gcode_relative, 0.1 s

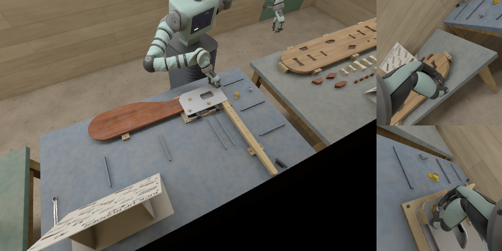R 509 -236 45, -1 0 -100, 98 19 -1, 9, tips 14 24 91, 14 54 92, 6 37 62. L 466 355 150, 1 0 -100, -98 20 -1, 12, tips 13 -27 104, 18 -52 105, 3 -52 105. Base. Camera 1018 -820 845, -42 31 -85, 62 78 -3

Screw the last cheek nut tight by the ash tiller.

T1 G91 G1 X1.2 Y0.7 Z-0.3 A0.2 B0.0 C6.9 S8.6
T2 G91 G1 X0.0 Y0.0 Z0.0 A0.0 B0.0 C0.0 S13.0
